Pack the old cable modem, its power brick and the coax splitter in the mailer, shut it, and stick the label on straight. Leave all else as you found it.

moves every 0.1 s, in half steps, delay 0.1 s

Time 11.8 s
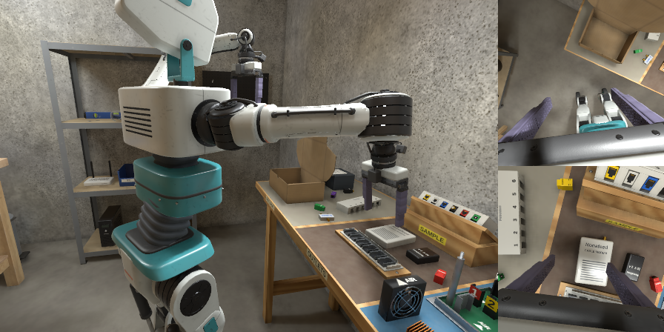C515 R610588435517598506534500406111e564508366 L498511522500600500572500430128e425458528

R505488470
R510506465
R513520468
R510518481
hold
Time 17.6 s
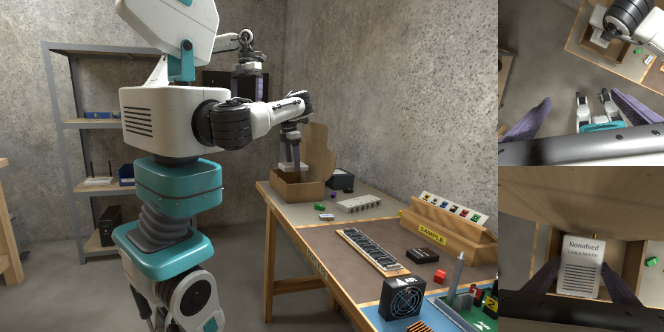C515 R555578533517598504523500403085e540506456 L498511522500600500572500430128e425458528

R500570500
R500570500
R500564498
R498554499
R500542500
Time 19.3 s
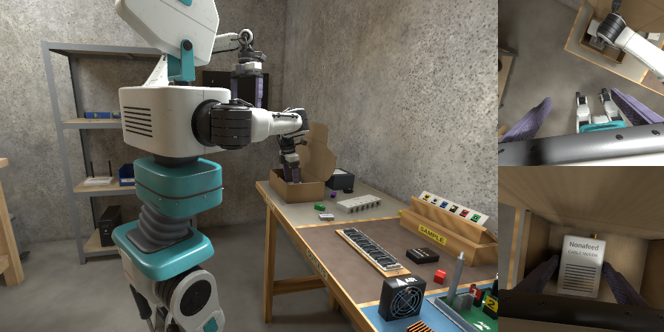C515 R555602533517598504523500403098e539519457 L498511522500600500572500430128e425458528

R500444500
R500418500
R501406496498502500500
R500416484500512502500
R501436469501524504500
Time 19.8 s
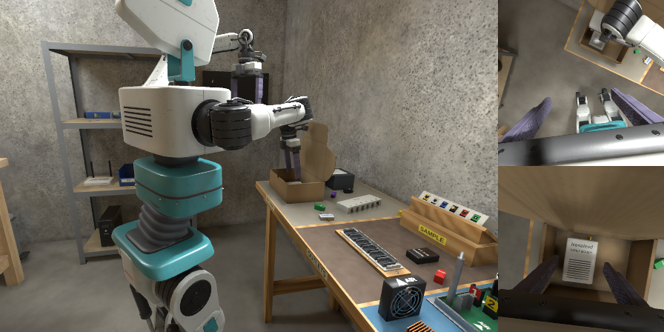C515 R555582532517598504520501402098e542507454 L498511522500600500572500430128e425458528

R506464455501532504500
R506486454503534503500
R505496452501536504500
R505496452501536504500e528480461
R505496450501536504500
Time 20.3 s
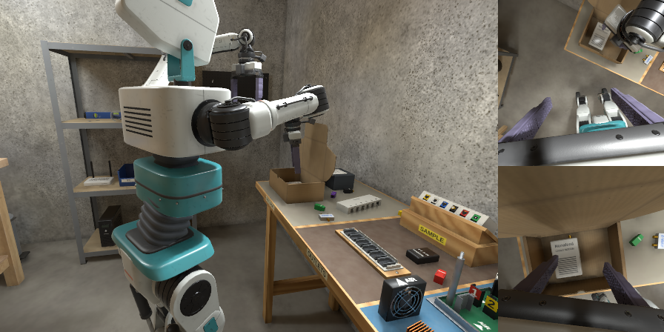C515 R556576519515599501487503401098e551500444 L498511522500600500572500430128e425458528

R505494450501536504500
R506498447501536504500
R508498445503536503500
R507500443503536503500
R509500442501536504500
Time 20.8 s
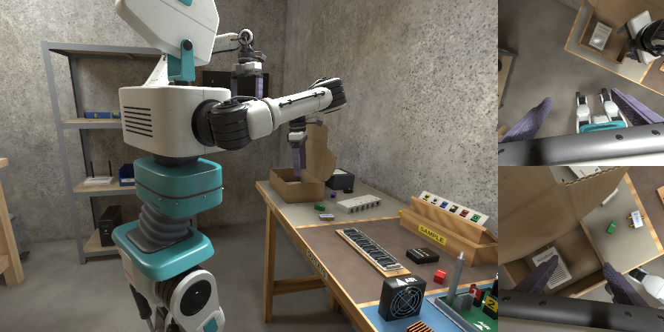C515 R558575504512599499453505412098e559497431 L498511522500600500572500430128e425458528

R513502440501534504500
R515504435501534506500
R517508430501536506500
R518510430501536504500
R519510434501536504500
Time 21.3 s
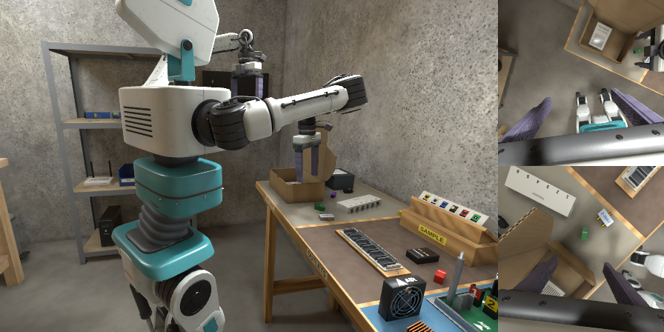C515 R562577486507600498426504433098e566497413 L498511522500600500572500430128e425458528

R520510438501536504500e512500438
R521510442501536504500e508498445
R522512445501536504500
R522512452503534503500
R522512456502534501500
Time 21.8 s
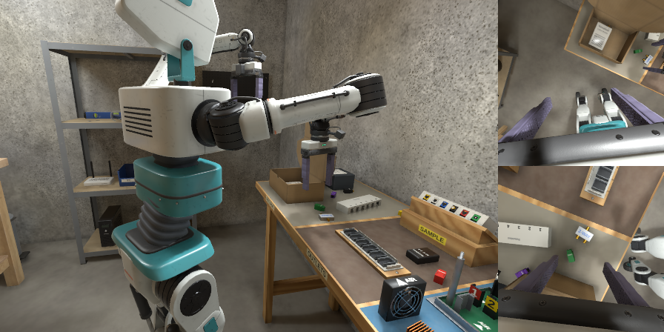C515 R568580470503600499408502462098e568498397 L498511522500600500572500430128e425458528

R523512458500536502500
R523512460501536504500
R520512464501530504500
R518510471500524502500
R511504485500514502500
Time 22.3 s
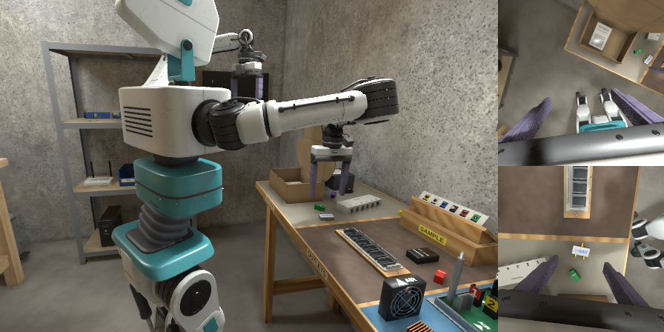C515 R574583460500600500400500492098e568501386 L498511522500600500572500430128e425458528

hold
R500500500
hold
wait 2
R498532500500500500479
R498564500
